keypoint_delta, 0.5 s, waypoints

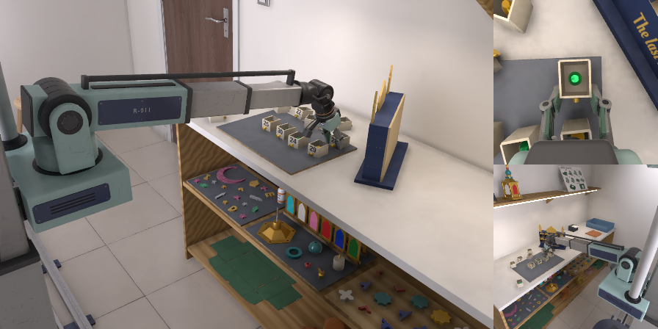R 314 771 1537, 34 91 25, 59 0 -81, 45. Base. Camera 801, 0 49 87, 100 -1 0

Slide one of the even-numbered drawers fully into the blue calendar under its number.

R489426487533500477495500470 B500500500
